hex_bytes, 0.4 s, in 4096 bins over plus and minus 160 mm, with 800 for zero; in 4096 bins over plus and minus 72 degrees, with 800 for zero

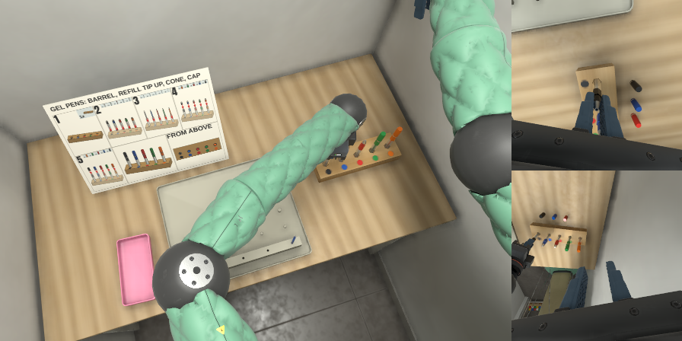R 383 655 655, 19 95 -24, 78 0 63, 30. L 205 946 432, 1 100 0, 8 0 100, 11. Base. Camera 1068, 0 93 37, 100 0 0

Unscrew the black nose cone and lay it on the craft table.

7FF7FF800800800800BB280280480380280477BFFF800800800
